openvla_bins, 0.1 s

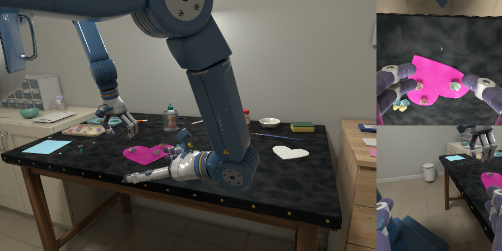R -91 99 648, -81 9 58, 53 -29 80, 126, tips 0 -75 146, 12 74 147, -12 74 146. L -239 38 932, 14 90 41, -90 -5 43, 60, tips 0 39 137, 12 -38 138, -12 -38 138. Camera 425, -5 -95 -30

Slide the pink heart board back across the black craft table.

done
